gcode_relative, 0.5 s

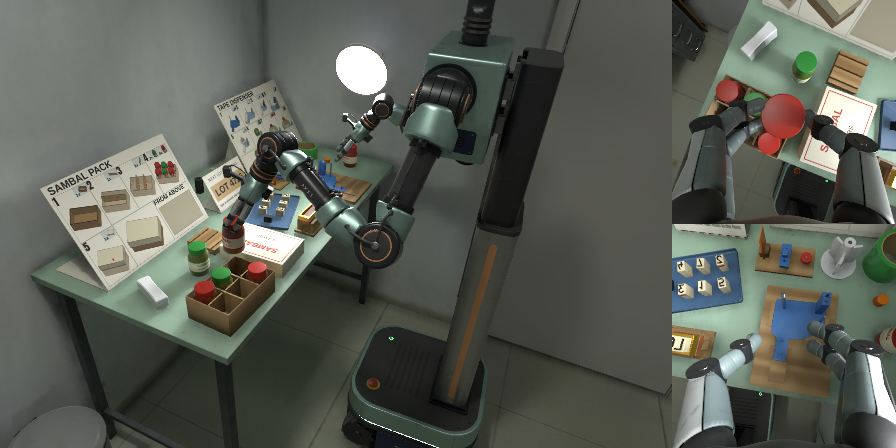R 458 -261 150, 57 8 -82, 14 -99 0, 50, tips 0 -34 145, 12 33 147, -12 33 146. L 505 370 211, 46 14 -88, 29 -96 0, 39, tips 0 28 145, 12 -27 146, -12 -28 146. Base. Camera -57 1219 847, 28 -80 -54, -93 -36 6

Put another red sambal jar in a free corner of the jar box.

T1 G91 G1 X-0.1 Y0.3 Z0.1 A0.0 B0.0 C0.0 S49.9
T2 G91 G1 X-35.3 Y92.5 Z-12.7 A0.0 B0.8 C18.4 S24.7
